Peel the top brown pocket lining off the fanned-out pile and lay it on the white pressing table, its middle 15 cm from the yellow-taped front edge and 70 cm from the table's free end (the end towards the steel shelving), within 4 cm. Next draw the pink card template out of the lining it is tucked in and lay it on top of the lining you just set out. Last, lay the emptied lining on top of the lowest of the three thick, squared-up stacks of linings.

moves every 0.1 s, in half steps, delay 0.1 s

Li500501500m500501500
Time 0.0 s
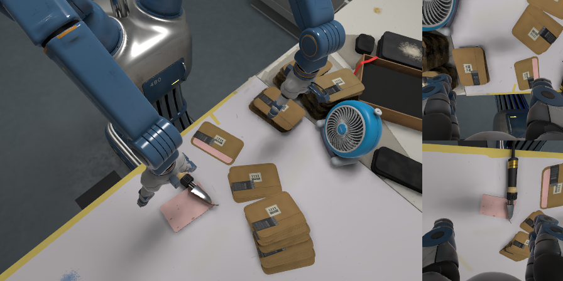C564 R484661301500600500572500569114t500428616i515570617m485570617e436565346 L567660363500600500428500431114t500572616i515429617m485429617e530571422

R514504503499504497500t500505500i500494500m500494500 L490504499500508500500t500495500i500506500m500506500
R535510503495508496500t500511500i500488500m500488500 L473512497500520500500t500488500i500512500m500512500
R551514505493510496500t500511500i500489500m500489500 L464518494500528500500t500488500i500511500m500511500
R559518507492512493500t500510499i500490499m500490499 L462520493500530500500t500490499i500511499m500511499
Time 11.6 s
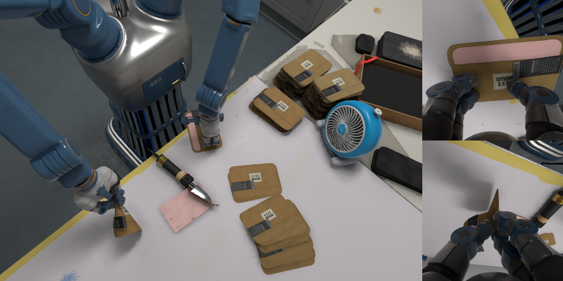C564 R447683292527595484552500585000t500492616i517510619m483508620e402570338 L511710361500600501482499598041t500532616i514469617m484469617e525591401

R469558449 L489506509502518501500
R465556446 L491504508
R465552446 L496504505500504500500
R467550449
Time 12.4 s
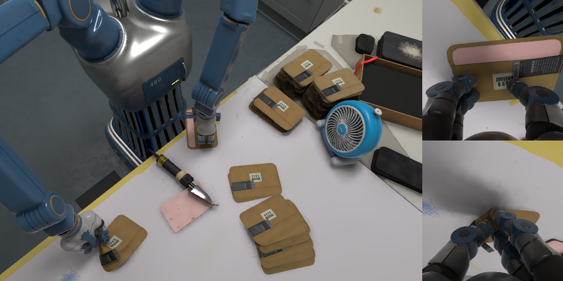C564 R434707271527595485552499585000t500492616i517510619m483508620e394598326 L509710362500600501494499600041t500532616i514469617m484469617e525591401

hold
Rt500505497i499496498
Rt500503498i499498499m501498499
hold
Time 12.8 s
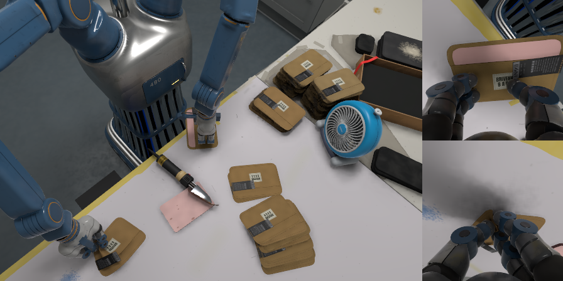C564 R432709269527595484552500585000t500492616i517510619m483508620e394600325 L509710362500600501494499600041t500532616i514469617m484469617e525591401

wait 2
Rt500502499i499499500m502499500 L499492502t500501500i501500500
Rt500496500i499504500m502504501 L499480502t500507501i501494501m500494501
Rt500486502i499506498m502509499 L501482503499500502500t500514501i501486501m500486501
Rt500485501i499511500m501514499 L504494506499502504500t500516500i500483500m500484500
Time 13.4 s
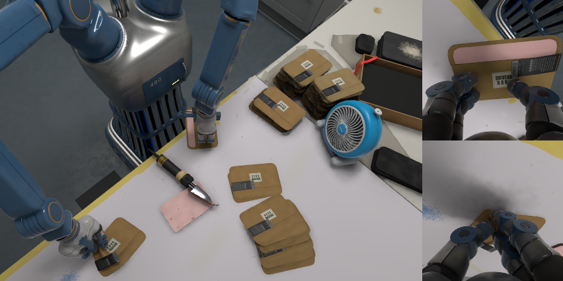C564 R432709269526595484552500585000t500491616i517511619m484510620e394600325 L509708362500600501494499600043t500534616i515468617m485468617e525589402

Rt500487500i499513501m500513498 L506500506498504506500t500512499
R500496500t500493499i499509500 L506500506498504506500m500492499
R501480503m500506498 L506498506498502506500
R500462506i500502499m500503499 L506498506498502506500m500498500
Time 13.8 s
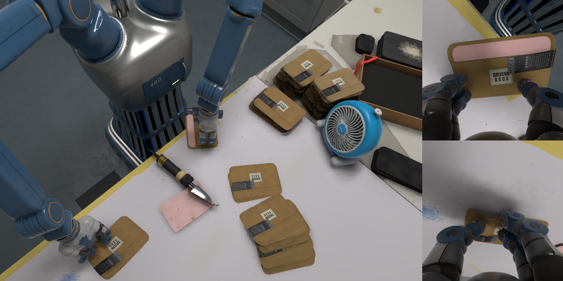C564 R433708269527595484552500585021t500477616i515521618m485520619e394600325 L510707364496600500496500600073t500549616i515453618m485454617e528589405

R502448518 L506500506498502506500
R505440529 L506500506498502506500
R508438545507504492500 L506500506498504506500
R511440561517508482500 L504500506498504506500
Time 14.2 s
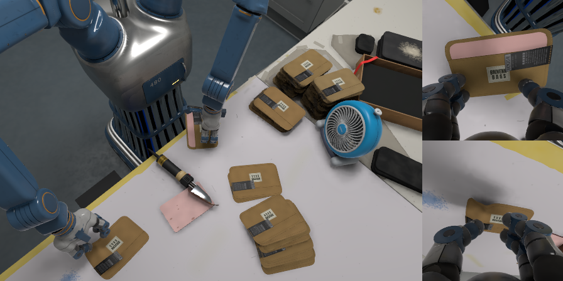C564 R433698273526595484552500585025t500476616i515523617m485523618e393590329 L511707365492600499497501600076t500550616i515452617m485452617e532590408

R512448572523510476500 L504500506498502506500
R515458579525510475500 L506500506498502506500
R520466585525510475500 L506500506498504506500
R524472586524510474500 L506500506498504506500
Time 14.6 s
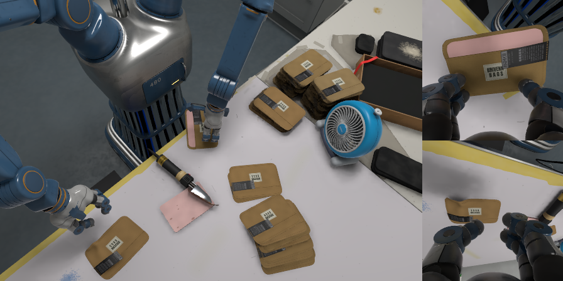C564 R436686288540592496557479580025t500476616i515523617m485523618e384582336 L513707366488599497500503600076t500550616i515451617m485451617e536591411

R523480588524510472500 L506500506499502504500
R523486588526512473500 L506500506499502504500
R527490589526512473500 L504500506498502506500
R529494588524510474500 L506500506498502506500
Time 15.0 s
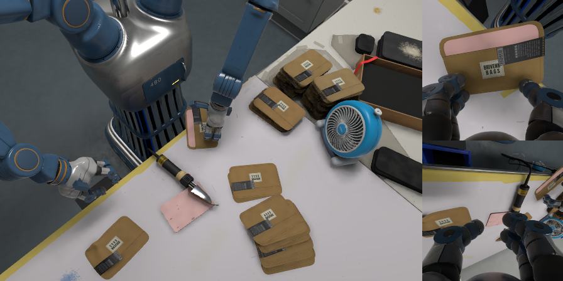C564 R441682307557582507557454569025t500476616i515523617m485523618e374581343 L514707368484599497502504600076t500550616i515451617m485451617e539593414

R530498586524510474500 L506500506498504506500
R532500587524512472500 L506500506498504506500
R534504587524512472500 L503504503
R534508586525510475500 L501510503
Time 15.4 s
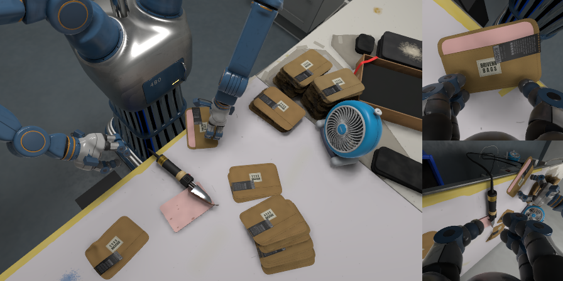C564 R448681327573567515551433554025t500476616i515523617m485523618e363588347 L516707369480598496504505600076t500550616i515451617m485451617e543595418

R538512582525510475500 L499512502
R539514583524512474500 L500510500
R542516582523512476500 L500508500
R545520579523510476500 L500510500
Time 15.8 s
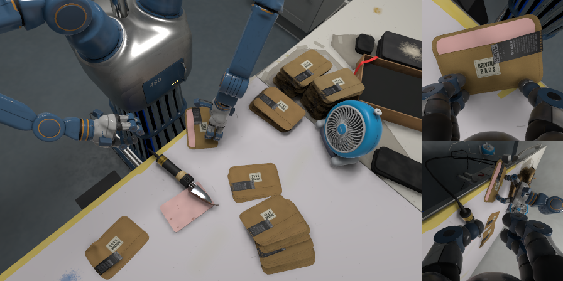C564 R456684346586548519540415535025t500476616i515523617m485523618e352607350 L516709369479598496504505600076t500550616i515451617m485451617e543596418

R548526576524510474500 L500510500
R549528574524512474500
R551532568523512476500
R554536565522510478500 Lt500499501
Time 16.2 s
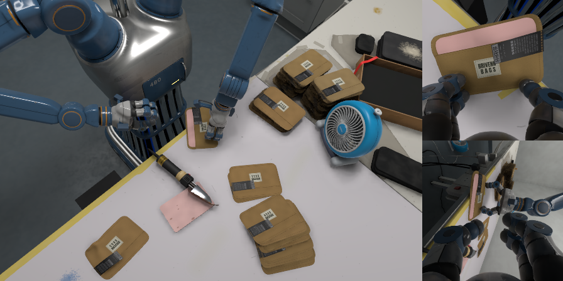C564 R466689363595527518524404515025t500476616i515523617m485523618e347637356 L516710369479598497504504600076t500551615i515451617m485452617e543597417

R553538554516506484500
R550538545509504492500
R542536531 Lt500499501
R535532520
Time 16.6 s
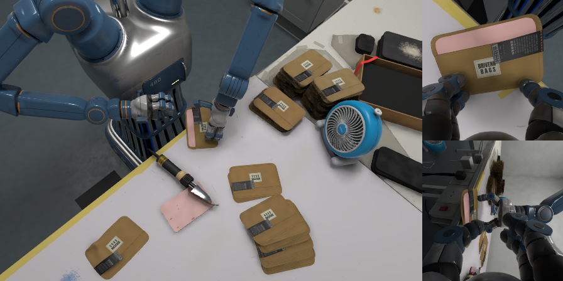C564 R478697375598513515512401502025t500476616i515523617m485523618e352664366 L516710369479598497504504600076t500551616i515451617m485452617e543597417

R526526511500498500500
R519520506
R509512503500500500500
Lt500498500
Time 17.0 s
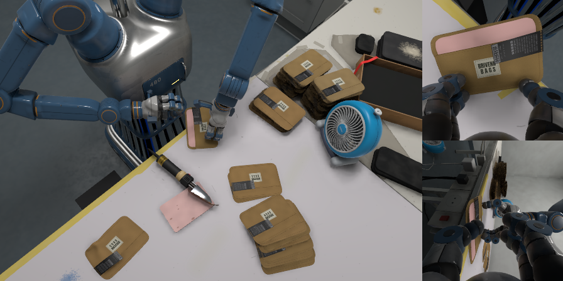C564 R484703379598512516512401502025t500476616i515523617m485523618e358672367 L516710369479598497504504600076t500550616i515451617m485452617e543597417

Lm501499500
hold
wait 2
R508510501
R515518501
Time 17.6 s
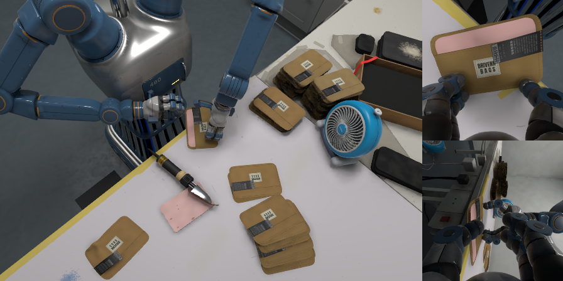C564 R484704379598512515512401502025t500476616i515523617m485523618e358672367 L516710369479598497504504600076t500550616i515451617m485451617e543597417

R512520502
R506520500
R502518501 Lm500500501
R500516500
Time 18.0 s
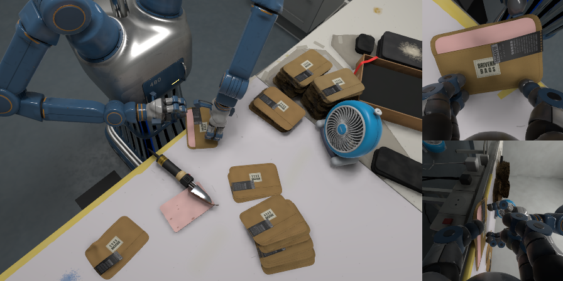C564 R487708379598512515512401502025t500476616i515523617m485523618e360676368 L516710369479598497504504600076t500550616i515451617m485451617e543597417

R501514498
R503512499
hold
hold
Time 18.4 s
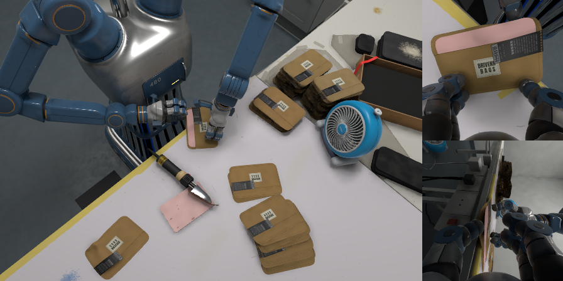C564 R487711379598512515512401502025t500476616i515523617m485523618e361677369 L516710369480598497504504600076t500550616i515451617m485451618e543597417

Lm499500500
Lt500499501
hold
R506504500
R514506503 Lt500498501
R518504502
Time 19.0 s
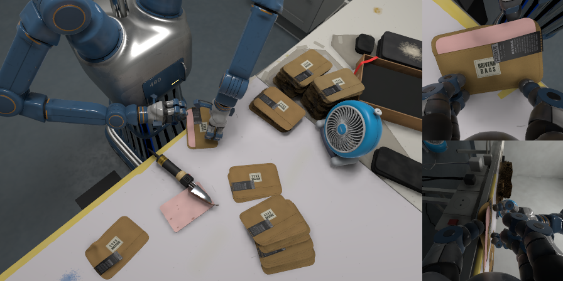C564 R487712379598512515512401502025t500476616i515523617m485523618e362678369 L516710369480598497504504600076t500550616i515451617m485452618e543597417

R519502500 Lm500500499
R517500499
R515498501
R512498502 Lt500498500
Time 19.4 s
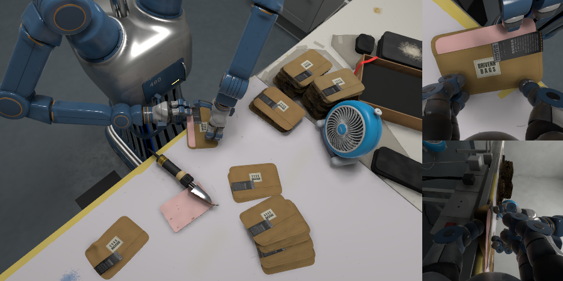C564 R491712379598512515512401502025t500476616i515523617m485523618e365680368 L516710369479598497504504600076t500550616i515451617m485452617e543597417

R508498501
hold
hold
Lm500500501
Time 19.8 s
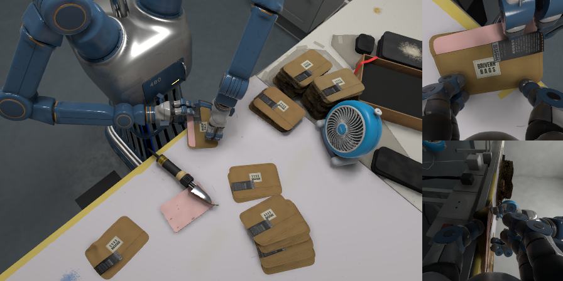C564 R493712380598512515512401502025t500476616i515523617m485523618e366681368 L516710369479598497504504600076t500550616i515451617m485451617e543597417

hold
Rt500503500i500497500m500497500
R500504500t500505500i500495500m500494500
R500506500t500505500 Lt500499500
R500506500t500505500i500495500m500494500 L500508500
R500506500t500505500i500495500m500494500
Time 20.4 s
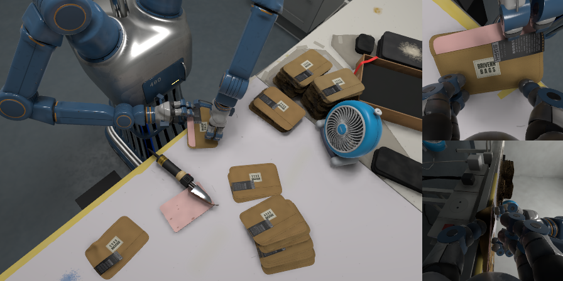C564 R493713380598512515512401502017t500480616i515520617m485519618e366681368 L516710369479598497504504600076t500550616i515451617m485451618e543597417

R500508500t500505500i500495500m500493501
R500508500t500505500i500494501m500492502
R499506497t500506500i500493503m500492501
R499506497t500506500i500492502m500492499
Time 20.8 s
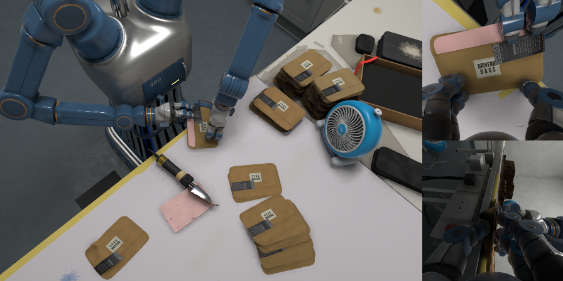C564 R493715380598512515512401502006t500485616i515515619m485513621e367682368 L516710369479598497504504600076t500550616i515451617m485451618e543597417

R500504500t500506500i500492499
Rt500506499i500493497
Rt500503499m500499500
Rt500501499 Lt500498501
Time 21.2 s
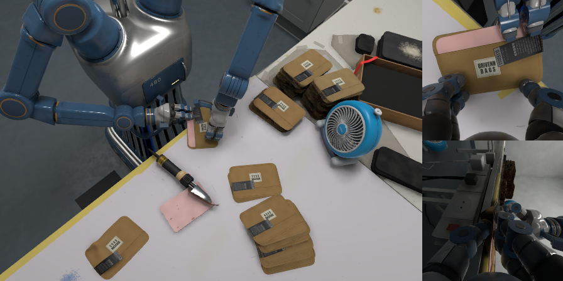C564 R492715379598512515512401502000t500489617i515511621m485510621e367682369 L516710369479598497504504600076t500550616i515451617m485451618e543597417

R496500501t500505497i500496498m500496498
R487500500t500508495i500494497m500493497
R482500498t500511494i500491496m500490496 Lm499500500
R476498496
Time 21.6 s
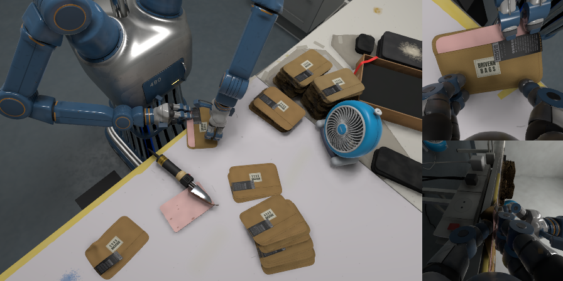C564 R491715379598512515512401502000t500490617i515511621m485511621e366681369 L515710369479598497504504600076t500550616i515451617m485451618e543597417

R473500497
R477500499 L504508499
R480500497 L513508498t500499500
R482500496 L526508498m501500500
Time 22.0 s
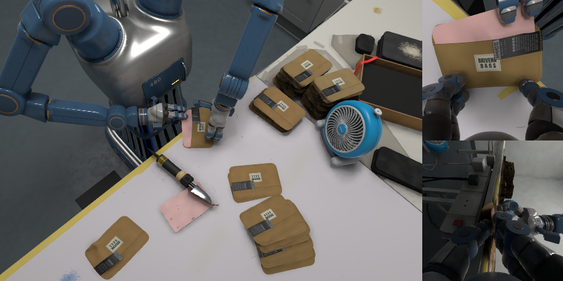C564 R486715379598512516512401502000t500491617i515509620m485511621e362678370 L516710369479598497504504600075t500550616i515451617m484451618e543597417

R490500499 L535506497
L539506496
R500498500 L537506496
L539506496
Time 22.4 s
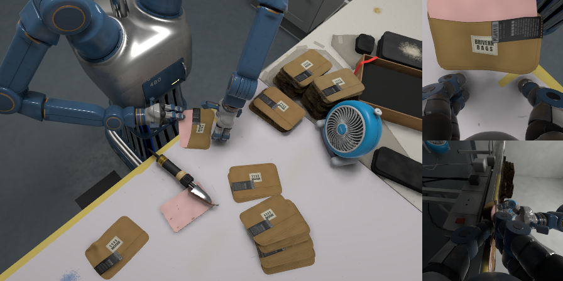C564 R484715379598512515512401502000t500491617i515509620m485511621e360677371 L522710368479598497504504600075t500549616i515451617m485451618e545599420

L539506496t500501500
L539506496
L539506496
L539506496
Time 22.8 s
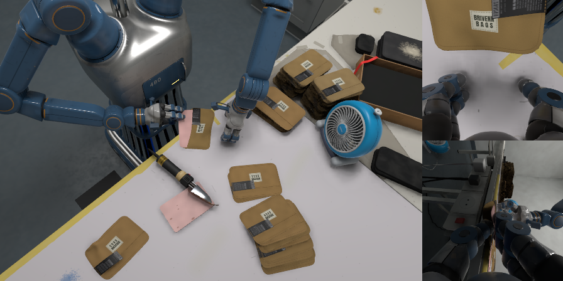C564 R484715379598512515512401502000t500491617i515509620m485511621e360677371 L530710367479598497504504600076t500550616i515451617m485451618e548601422

L539506496
L539506496
L535506495
L531506496
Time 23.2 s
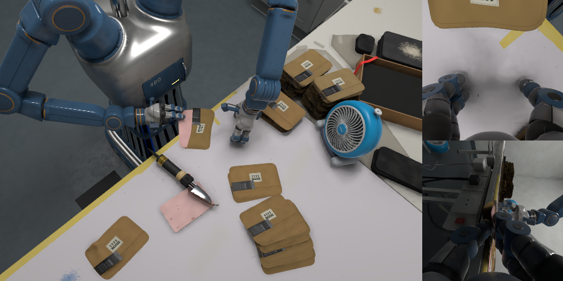C564 R484715379598512515512401502000t500491617i515509620m485511621e360677371 L538710366479598497504504600077t500551616i515451617m485451618e550604425

L520506498t500499501
hold
Lt500498501
Lt500498500
L502504501
L496494501
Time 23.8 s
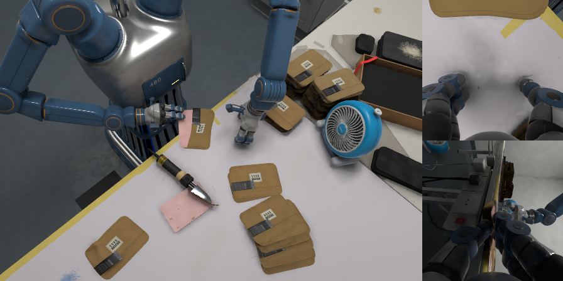C564 R484715379598512515512401502000t500491617i515509620m485511621e360677371 L541710366479598497504504600076t500551616i515451617m485451618e551605425

L485482499e502488507
L467476497498504499500
L453478497498508499500t500501500
L439482494497512501500
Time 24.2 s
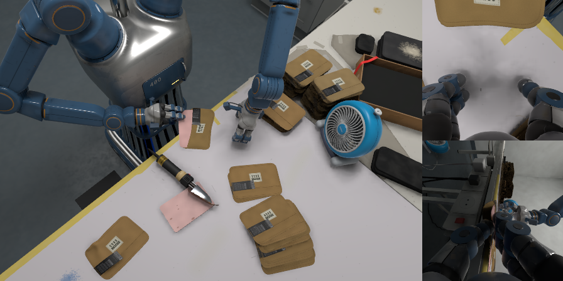C564 R484715379598512515512401502000t500491617i515509620m485511621e360677371 L538707366479598496505505600075t500549616i515451617m485451618e550602426

L430486493497514501500
L428492495497516501500
L430498495497514501500
L440504497498512499500
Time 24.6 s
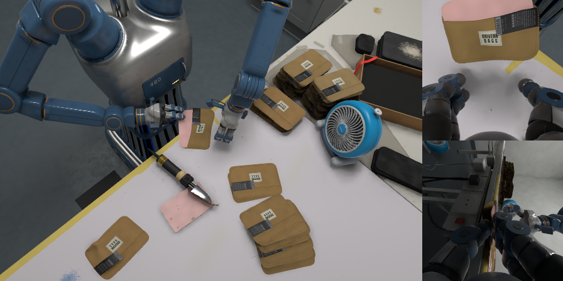C564 R484715379598512515512401502000t500491617i515509620m485511621e360677371 L523704364479598496516507598076t500550616i515451617m485451618e546598421

L453510497498510499500
L467514497
L479518499
L489516501
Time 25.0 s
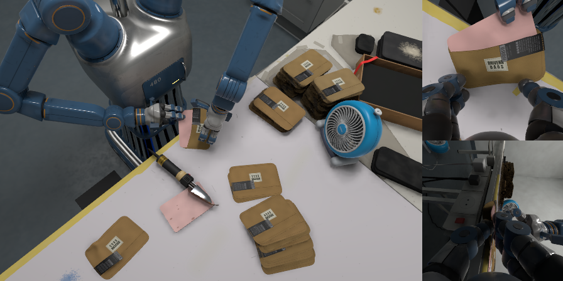C564 R484715379598512515512401502000t500491617i515509620m485511621e360677371 L512706363479598497522508597076t500550616i515451617m485451618e542597416

L498514499
L500512500
L500512500
L500510500
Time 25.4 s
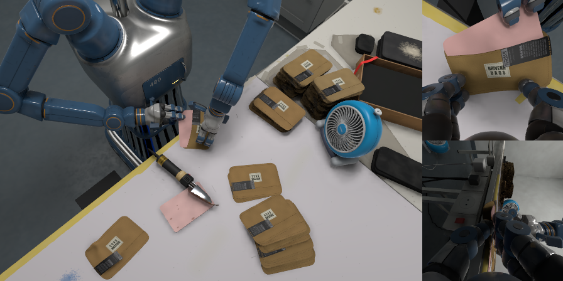C564 R484715379598512515512401502000t500491617i515509620m485511621e360677371 L511709363478598497522508597076t500550616i515451617m485451618e542599414

hold
L501510503
hold
hold
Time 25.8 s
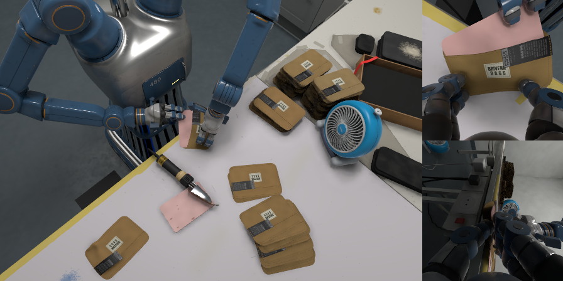C564 R484715379598512515512401502000t500491617i515509620m485511621e360677371 L511710363479598498522507597076t500550616i515451617m485451618e541600413

R490500499500496500500t500510493i500492496m500490495 L500510500
R480500497500492500500t500511493
R476500496500492500500 Lt500500501
R475500498500492500500e491472471
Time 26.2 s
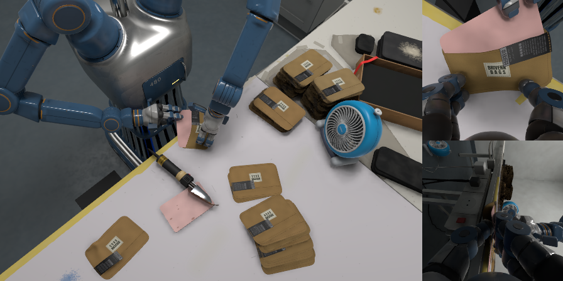C564 R481715378597512519512401503000t500491617i515509620m484510621e359675369 L511710363479598499522506597076t500550616i515451617m485451618e541600413

R473498499502490501500e491470470 Lt500499501
R471500499501490503500
R472500497500490500500
R472498497500490500500
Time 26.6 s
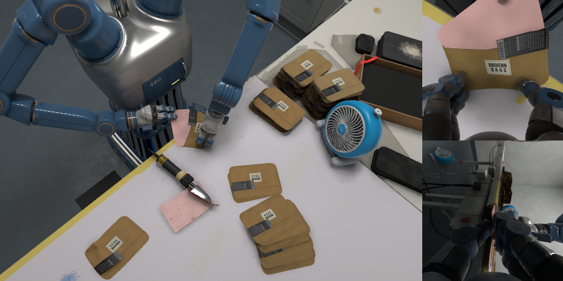C564 R476714378596512526512401503000t500491617i515509620m484510621e358669363 L511710363479598499522506597076t500550616i515451617m485451618e541600413

R473500497500490500500
R475500500500492500500
R477500499m500489495
R479498499
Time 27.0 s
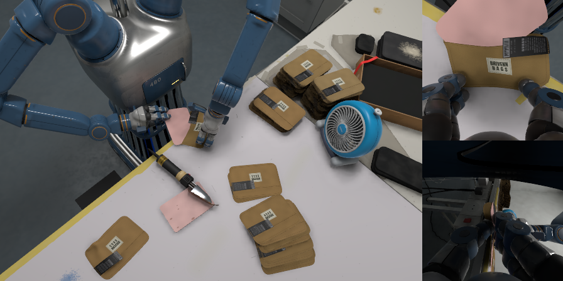C564 R470714378594512532512401504000t500491617i515508620m485511621e356664360 L511710363479598499522506597076t500550616i515451617m485451618e541600413

R487500500
R496500499
hold
hold
hold
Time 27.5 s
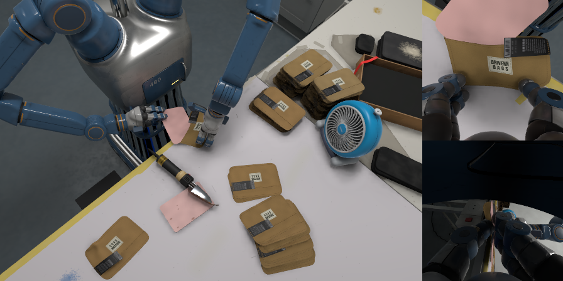C564 R468714377594512532512401504000t500491617i515508620m485511621e354662361 L511710363479598499522506597076t500550616i515451617m485451618e541600413

L513510498
L525510494
L537510489
L542510487
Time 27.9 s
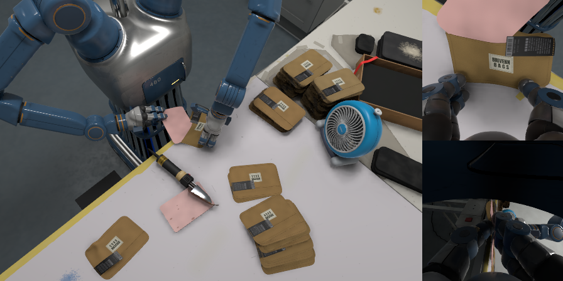C564 R468714377594512532511401504000t500491617i515508620m485511621e354662361 L514710362479598499522506597076t500550616i515451617m485451618e542601414

R503500497 L545510486
R504500493 L545510486t500499500
R505500491 L545510486
R505500491 L547508486496502501500
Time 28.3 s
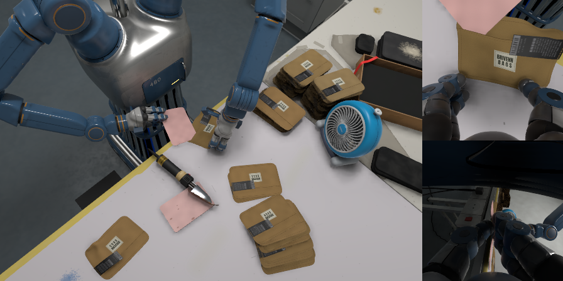C564 R468714377594512532512401504000t500491617i515508620m485510620e355662360 L522710359479598499522506597076t500550616i515451617m485451618e545604416

R504498493 L544508488
R504498493 L542508487e514526513
R505500491 L538508488
R507500492 L533508490
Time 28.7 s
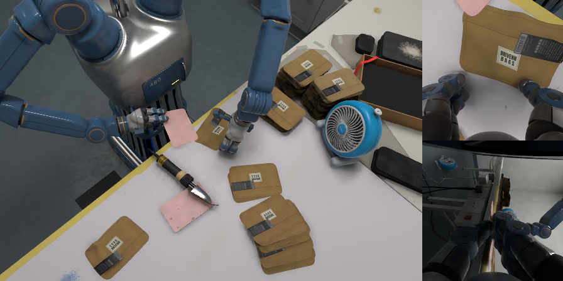C564 R469714375594512532512401504000t500491617i515508620m485510620e356662359 L531710356478598499522506597076t500550616i515451617m485451618e547608417

L519508494
hold
hold
R501478496 Lt500498501
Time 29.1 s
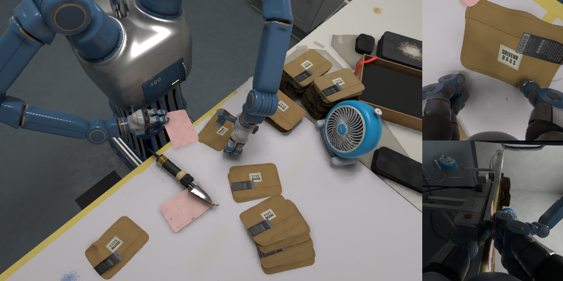C564 R470714374594512532512401504000t500491617i515508620m485510620e356662359 L534710355478598499522506597076t500550616i515451617m485451618e547610418

R505454491
R506438483
R505430474 L504506501
R500424462500502500500 L502494501
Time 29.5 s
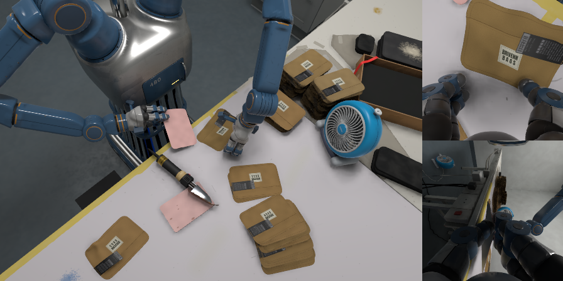C564 R471703371594512532512401504000t500491617i515508620m485509620e355657356 L534709355479598499522506597076t500550616i515451617m485451618e547610418

R498422451501508503500 L500476500496504501500
R492426442503518505500 L487460502496512494500t500500499
R487436439502528507500 L475454504498520487500
R483446433501534509500 L463456502497526484500t500501500
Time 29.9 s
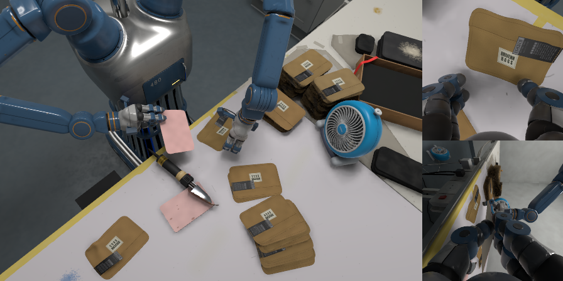C564 R470687360596516523516401502000t500491617i515508620m485509620e351644354 L532704356482598498528507596075t500549616i515451617m485451618e547605419

R483452427503534510500 L458464500498530482500t500501500
R482460422503534510500 L455474502499528483500
R479468419503534510500 L455482502499524485500
R478474416503534510500 L463488502499520489500
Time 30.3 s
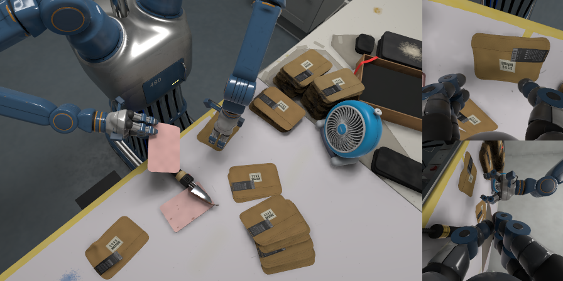C564 R466677343597523498523403495000t500491617i515508620m485509620e344635360 L523697356494600499549504587075t500550616i515451617m485451618e541594415

R478478415503534510500 L474492502501514492500
R478482415503536510500 L487496500499508496500
R476488414501536509500
R476492414501534509500e503508499 L499500502
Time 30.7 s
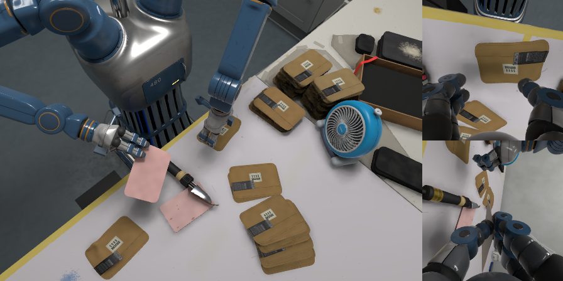C564 R461672324591531474528405485000t500491617i515509620m485509620e342631362 L518695356499600499557501582076t500550616i515451617m485451618e536590412

R477496412503534510500e505508491
R477500412502534511500e511516485
R478504415502534511500e513520481
R477510418503534510500
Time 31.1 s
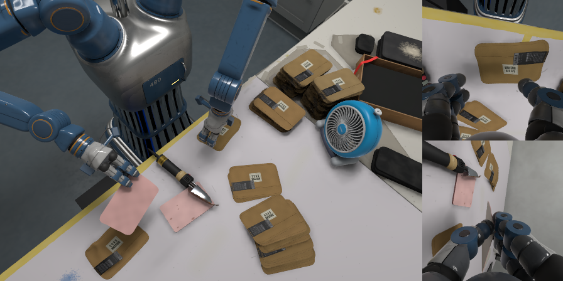C564 R456672305579539453531408476000t500491617i515509620m485509620e344632360 L518695356499600499557501582076t500550616i515451617m485451618e536590412

R480512421503532510500
R483516431501528509500
R486520442501524509500
R491524459500520506500e518532485
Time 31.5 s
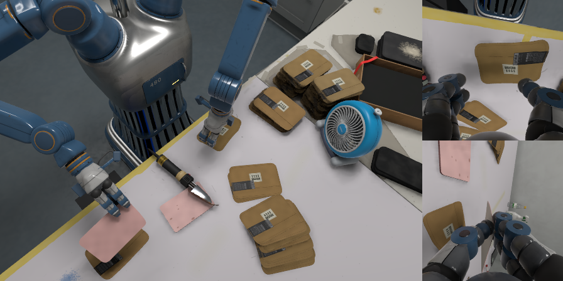C564 R452675288564545437531411467000t500491617i515509620m485509620e348636355 L518695356499600499557501582076t500550616i515451617m485451618e536590413

R494524475501514504500e515536492
R496514488501508503500
R499504497
hold
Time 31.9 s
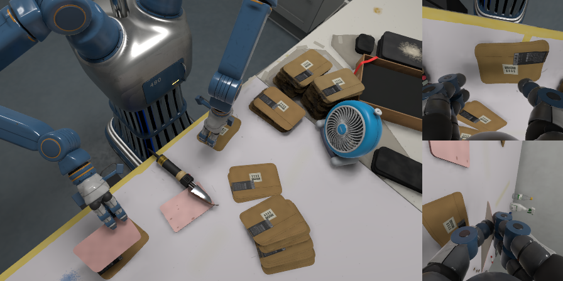C564 R451679283557547432530412464000t500491617i515509620m485509620e351642352 L518695356499600499557501582076t500550616i515451617m485451618e536590412

hold
hold
hold
R494520498500498500500
R491544495500496500500
